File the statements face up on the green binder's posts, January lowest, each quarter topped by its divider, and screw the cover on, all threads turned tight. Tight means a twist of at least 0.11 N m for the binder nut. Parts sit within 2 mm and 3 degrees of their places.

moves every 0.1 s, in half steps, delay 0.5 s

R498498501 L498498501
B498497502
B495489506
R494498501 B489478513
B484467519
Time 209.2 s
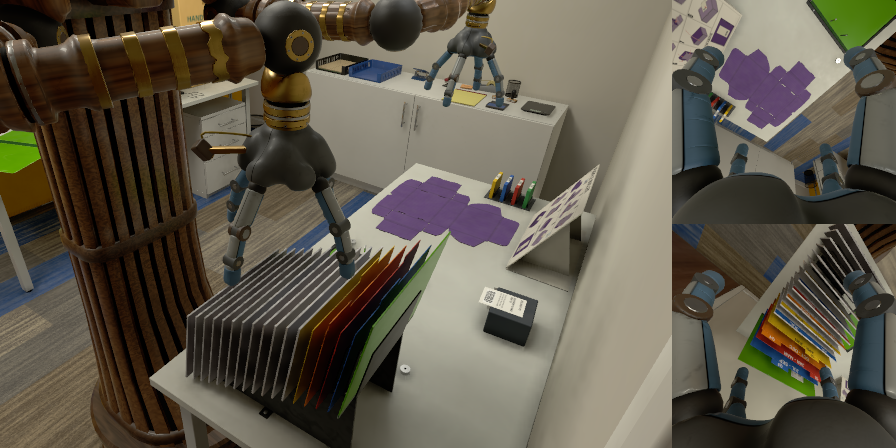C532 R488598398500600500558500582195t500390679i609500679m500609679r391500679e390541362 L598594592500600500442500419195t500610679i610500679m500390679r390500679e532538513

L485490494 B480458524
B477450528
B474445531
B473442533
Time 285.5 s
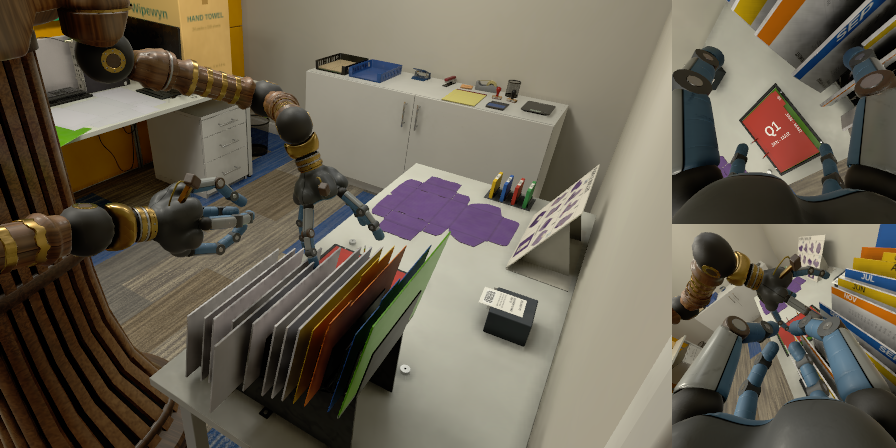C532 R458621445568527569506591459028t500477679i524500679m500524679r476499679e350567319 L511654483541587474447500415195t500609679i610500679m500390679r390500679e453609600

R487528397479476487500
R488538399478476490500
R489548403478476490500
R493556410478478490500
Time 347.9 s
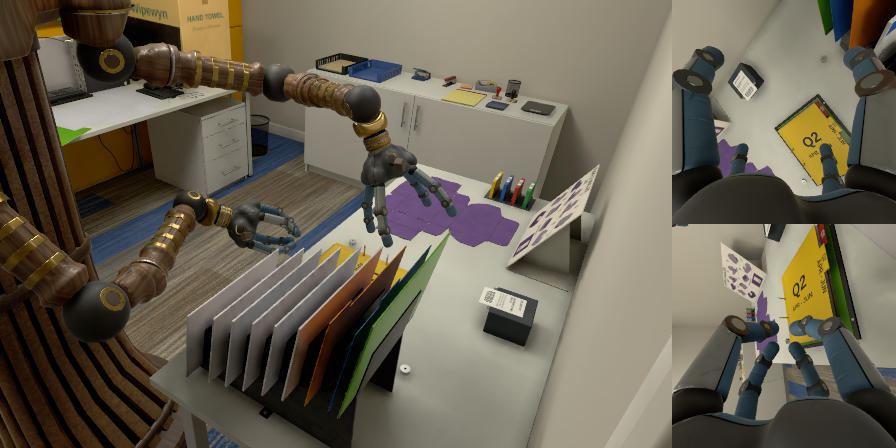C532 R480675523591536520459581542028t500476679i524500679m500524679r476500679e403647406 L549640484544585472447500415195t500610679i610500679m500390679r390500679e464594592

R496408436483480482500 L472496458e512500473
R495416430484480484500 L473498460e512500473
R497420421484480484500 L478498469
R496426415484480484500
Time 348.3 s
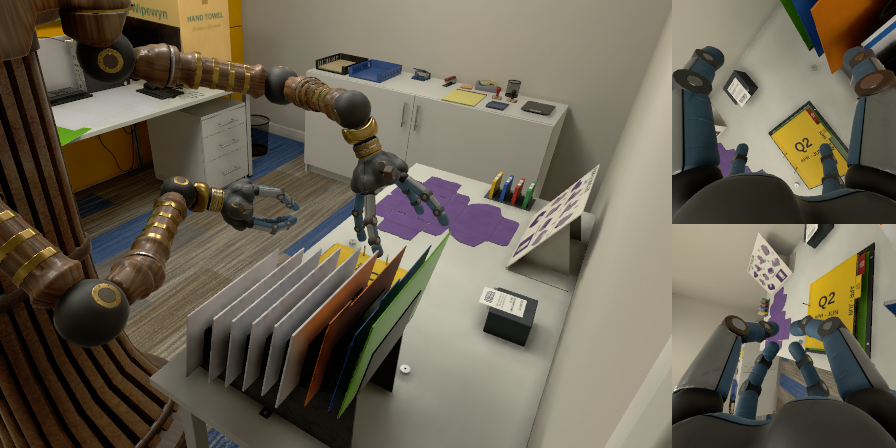C532 R479653515591528530465590524028t500476679i524500679m500524679r476500679e409632390 L543640475544585472447500415195t500609679i610500679m500390679r390500679e466595587

R495432411484480484500
R495438406482480485500
R495444402483478487500
R494450400483478487500
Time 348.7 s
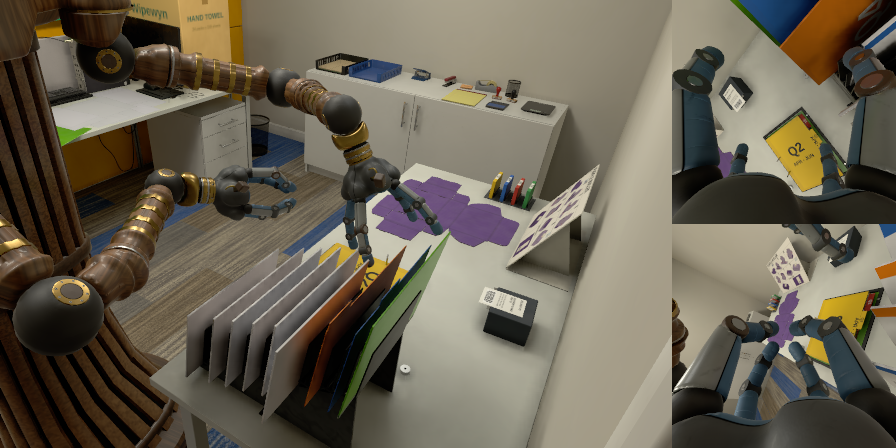C532 R478634500589521541474596507028t500476679i524500679m500524679r476500679e409613368 L538640467544585472447500415195t500609679i610500679m500390679r390500679e468595582

R495456397481480488500
R495460395481480488500
R496466392481480488500
R498474391481480488500
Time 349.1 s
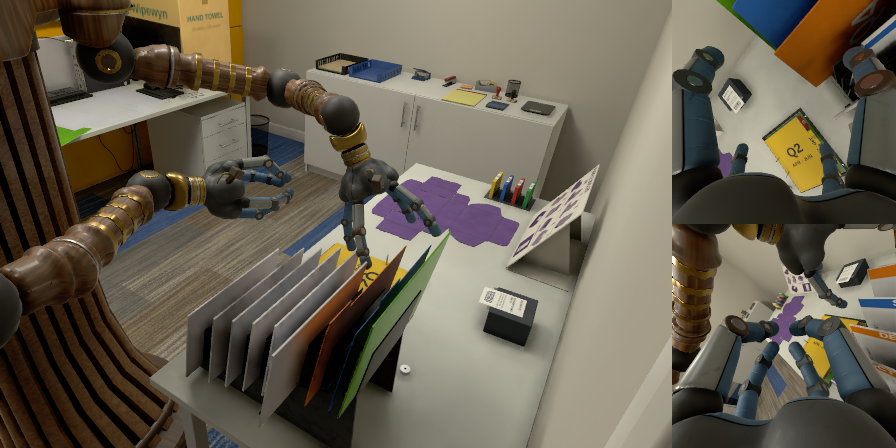C532 R477621480584517552485599491028t500476679i524500679m500524679r476500679e396590344 L538640467544585472447500415195t500609679i610500679m500390679r390500679e468595582

R498478391481478488500 L497498499
R497482389481478488500 L497498499
R497488389480480489500
R497492389480480489500
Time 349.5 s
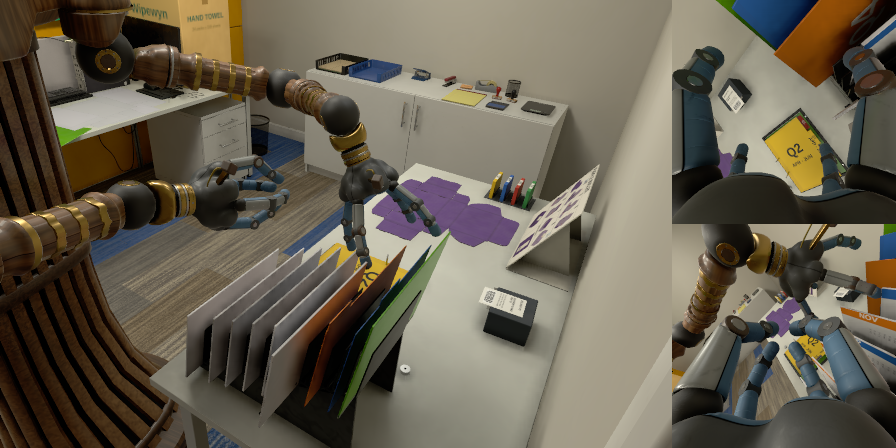C532 R476612458577518561497597476028t500476679i524500679m500524679r476500679e373570327 L538640467544585472447500415195t500609679i610500679m500390679r390500679e468595582

R498496391481480490500
R500502390481478490500e453548494
R502508393478478490500
R501514396478478490500
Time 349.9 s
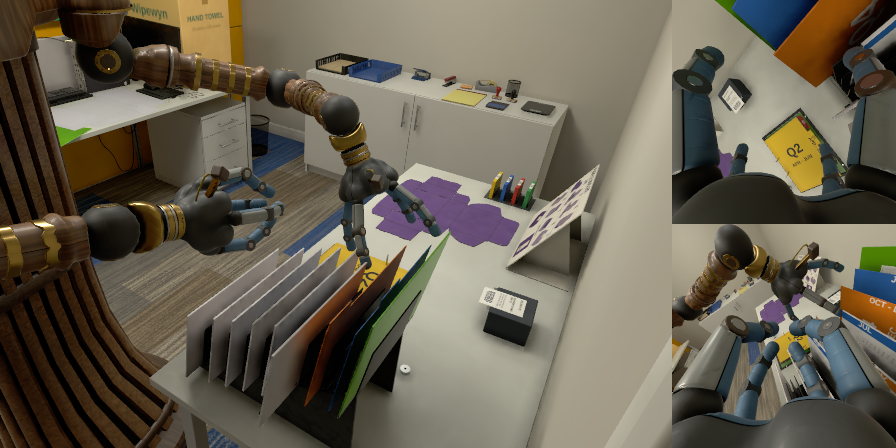C532 R475609434568521570510592462028t500476679i524500679m500524679r476500679e350569319 L538640466544585472447500415195t500609679i610500679m500390679r390500679e468595582

R502520398478478490500
R503528400478478490500e514526504
R504536401478480490500e521518504
R505546407479480491500e533520506
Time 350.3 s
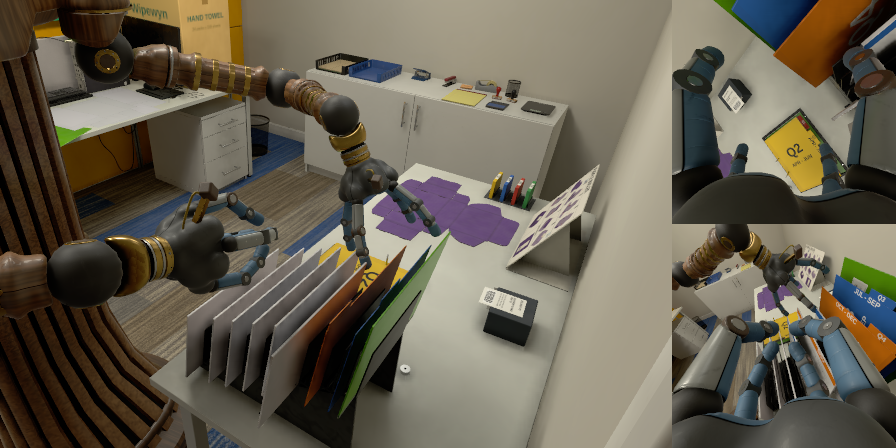C532 R474610410558528576524583451028t500476679i524500679m500524679r476500679e337577317 L538640466544585472447500415195t500609679i610500679m500390679r390500679e468595582

R507558415479480491500e539520508
R510570428480482493500
R510572444486488496500
R510564465493496499500
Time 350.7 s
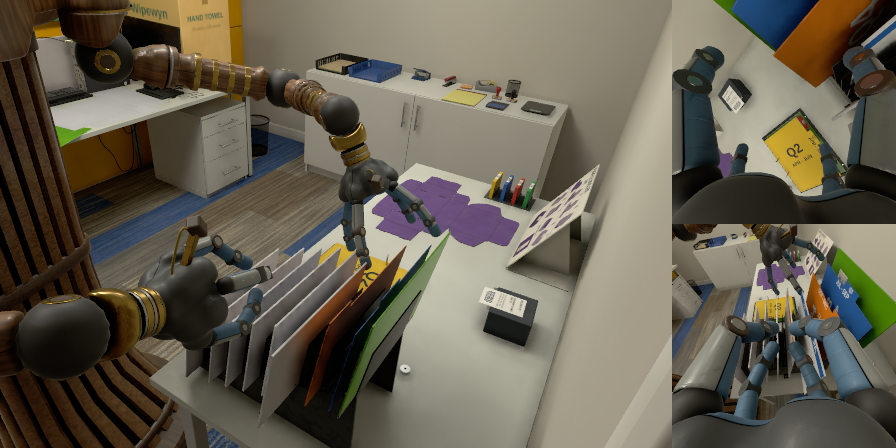C532 R474617387548537579539572443028t500476679i524500679m500524679r476500679e336583317 L538640466544585472447500415195t500609679i610500679m500390679r390500679e468595582

R506544483
R503518498
hold
hold
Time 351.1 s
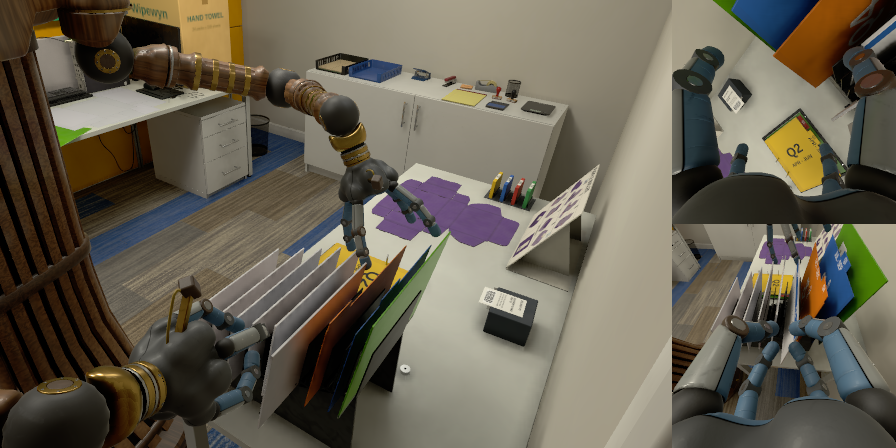C532 R475631370540545580551562440028t500476679i524500679m500524679r476500679e342588319 L538640466544585472447500415195t500609679i610500679m500390679r390500679e468595582

R499498503
hold
hold
R500498504 L499500503
